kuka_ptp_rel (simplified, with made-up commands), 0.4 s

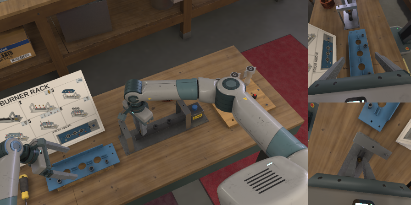R joints 84 4 -88 68 -96 89 -46, 677 55 61, 0 -1 -100, 94 35 0, 23. L joints 62 56 -55 77 105 -87 106, 647 376 81, 0 -56 -83, -100 0 0, 120. Torso joints 659. Base. Camera -32 235 1162, 58 -21 -78, -41 -91 -6

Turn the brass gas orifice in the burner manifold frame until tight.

R: PTP_REL {A1 0.67, A2 -0.06, A3 -1.20, A4 -0.30, A5 1.37, A6 -0.92, A7 -47.96}
